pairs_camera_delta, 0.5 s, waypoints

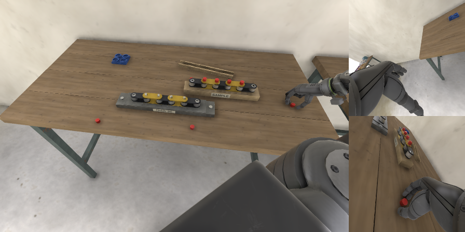R 492 -49 692, 0 63 78, -68 -57 46, 27, tips 12 19 105, 20 59 105, 5 59 105, -8 34 55, -18 33 50. L -567 88 211, 0 63 78, 54 65 -53, 81, tips 13 10 103, 18 -89 104, 3 -90 105, -11 -90 102, -24 -88 86. Base. Head -33 51. Camera 522, 0 -62 -78

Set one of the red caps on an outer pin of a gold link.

R: position x=+0 y=+0 z=+0 grip=-17 thumb thumb_x=+0 thumb_y=+7 thumb_z=+0 index index_x=+0 index_y=-9 index_z=+0 middle middle_x=+0 middle_y=-9 middle_z=+0 ring ring_x=+0 ring_y=+0 ring_z=+0 little little_x=+0 little_y=+0 little_z=+0 | L: position x=+0 y=+0 z=+0 rotation rx=+0.1 ry=+0.0 rz=+0.0 | base forward=+0 left=+0 turn_left=+0.0
